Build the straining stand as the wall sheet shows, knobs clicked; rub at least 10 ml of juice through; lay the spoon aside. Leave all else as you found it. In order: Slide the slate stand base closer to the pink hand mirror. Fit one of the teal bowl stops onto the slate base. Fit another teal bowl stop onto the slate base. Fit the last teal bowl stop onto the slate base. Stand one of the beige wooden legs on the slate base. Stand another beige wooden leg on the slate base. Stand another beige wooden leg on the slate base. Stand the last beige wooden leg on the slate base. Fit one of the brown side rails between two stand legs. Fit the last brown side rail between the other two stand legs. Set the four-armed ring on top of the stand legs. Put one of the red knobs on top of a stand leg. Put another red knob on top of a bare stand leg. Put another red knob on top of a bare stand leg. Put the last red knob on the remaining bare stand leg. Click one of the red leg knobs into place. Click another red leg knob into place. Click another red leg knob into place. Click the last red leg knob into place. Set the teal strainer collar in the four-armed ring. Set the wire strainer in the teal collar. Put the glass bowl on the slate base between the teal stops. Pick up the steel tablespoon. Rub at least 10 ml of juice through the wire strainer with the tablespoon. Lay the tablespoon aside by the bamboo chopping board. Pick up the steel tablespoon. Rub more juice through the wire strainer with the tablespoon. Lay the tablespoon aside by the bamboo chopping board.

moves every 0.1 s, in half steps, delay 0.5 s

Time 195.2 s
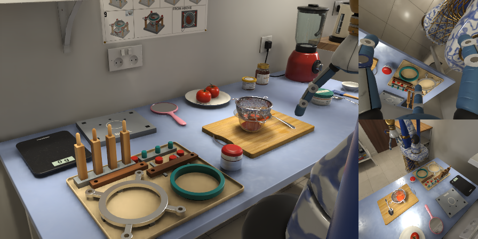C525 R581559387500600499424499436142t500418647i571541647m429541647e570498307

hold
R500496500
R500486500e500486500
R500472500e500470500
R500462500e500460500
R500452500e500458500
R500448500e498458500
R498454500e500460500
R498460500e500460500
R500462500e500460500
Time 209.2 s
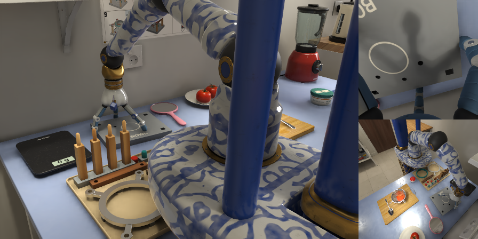C525 R452625510499600500407499537142t500389626i568539644m435541645e498511467

hold
hold
hold
R524500497498504499500
R531502496498506499500
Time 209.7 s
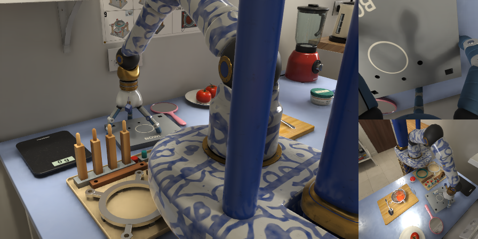C525 R464625507499600500409499541142t500389626i568538644m435540645e505504467

R537502494499508497500
R535500493
R514498498
R491496504498500499500
R478488507498498499500
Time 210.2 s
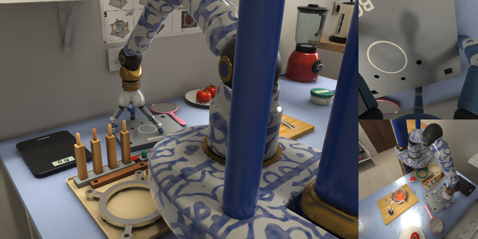C525 R466625507499600500409499542142t500389626i568537645m435539645e506503467

R479476507
R487460504500500500500i489492502m510489502
R496452500i492491501m508489501
R500468500m503492500
hold
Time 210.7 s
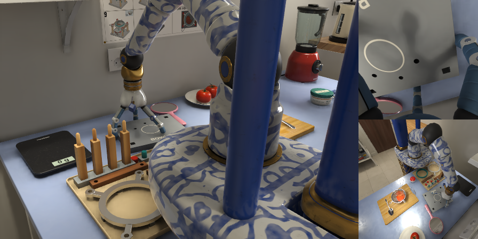C525 R466624507500600500409500542142t500389626i566531646m434532646e506503467

hold
hold
Rt500503504i487504499m514507499
Rt500516513i474496499m529500499
Rt500529519
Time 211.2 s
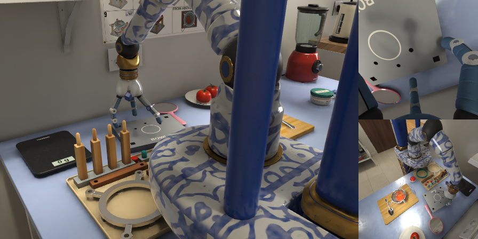C525 R464616508500600499409501542135t500389626i554520648m444517648e506499465

Rt500522513i482492499m519493499
Rt500533513
Rt500535509
Rt500538506
Rt500530500
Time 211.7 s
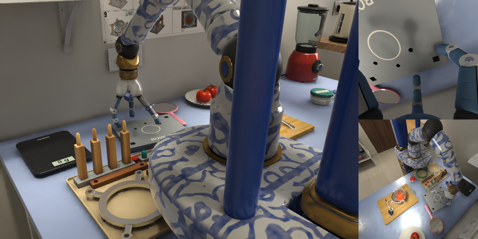C525 R464616508500600499409501542106t500399635i536520647m463519647e506499465

Rt500523496
Rt500516494
Rt500510495
hold
R502498496t500503499i498499500m502499500
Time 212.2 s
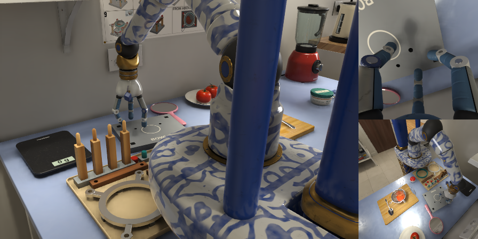C525 R464616508500600499409501542052t500452653i524514647m477513646e506499465

R508494475500508500500t500505499i494497498m505497498
R518488451500514500500t500501500i498499500m501500500
R528480427500520500500t500505499i493496498m506496498
R534476410500526500500t500498501i502501501m499501501
R536474402498530499500m498501501
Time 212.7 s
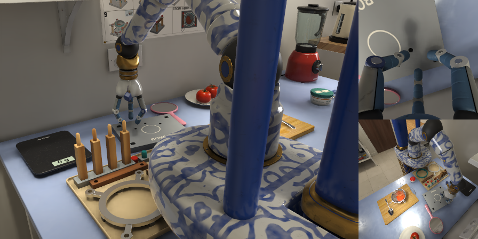C525 R464616508500600499409501542037t500474646i524513647m477513646e506499465

R537476400498530499500
R535476399498528499500t500499500
R534478401498528499500
R534496410498528499500
R529516425498524499500
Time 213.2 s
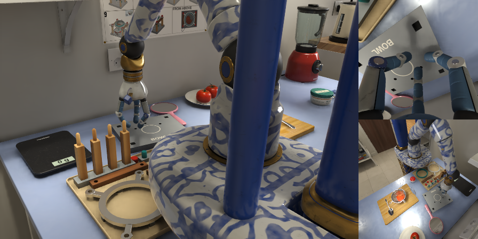C525 R470612490500600500418500557029t500477646i519511646m481511646e507486457

R517532453498514499500
R506538479
R503526495
hold
R500500500
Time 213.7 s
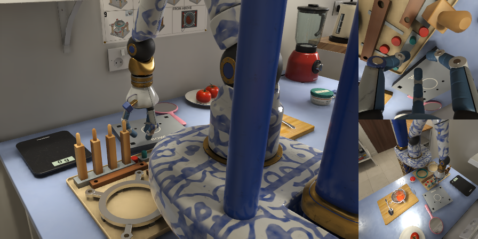C525 R480608464500600500437499577034t500475647i522513647m479512646e507472441

hold
R498502499
R493510501
R490522502
R493526501
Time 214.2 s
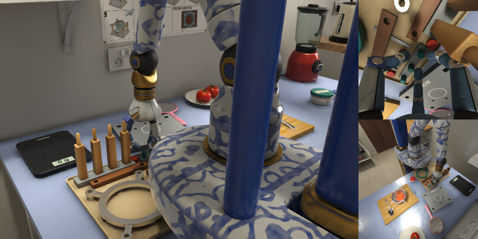C525 R481614459500600500440500580034t500475647i522513647m479512646e502475442

R498522499
R500514500
hold
hold
hold
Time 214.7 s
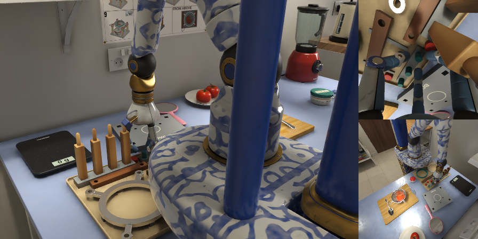C525 R480617459500600500440500580034t500475647i522513647m479512646e500477443

Rt500505500i496498500m504498500
hold
Rt500505500i496497500m504498500
Rt500505500i496497500m504498500
Rt500505500i496497500m504498500
Rt500505500i495498500m504498500
Rt500505500i495498500m504498500
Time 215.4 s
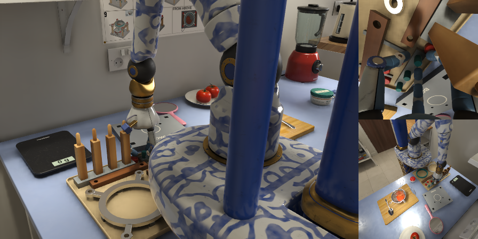C525 R479620459500600500440500580032t500476647i521512647m479512646e498479444

Rt500505500i495498500m504497500
Rt500501500i495497500m500499500
Rt500504498i495497497m504497497
Rt500509495i489493493m512493493
Rt500514492i484491489m518490489
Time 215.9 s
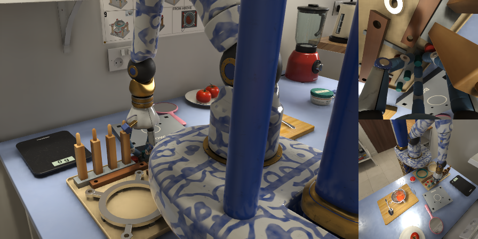C525 R479620459500600500440500580017t500485647i515508647m485509647e498479444

R500490500t500511494i488493492m514492492
R500472500t500510495
R500454504m513492493
R502442510i488493493
R506450537t500511495i487492493m514492492
